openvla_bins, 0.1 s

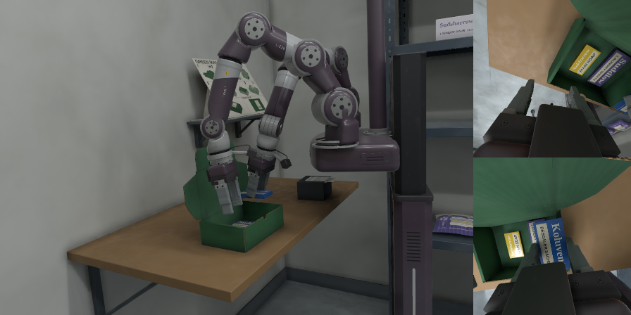R 65 110 1261, -18 93 33, 54 -18 82, 55. L -12 133 1064, 24 97 10, 31 -18 93, 70. Base. Camera 433, -8 -98 -16

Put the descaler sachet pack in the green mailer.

126 139 123 128 129 129 123 128 128 128 128 128 128 190 128 128 128
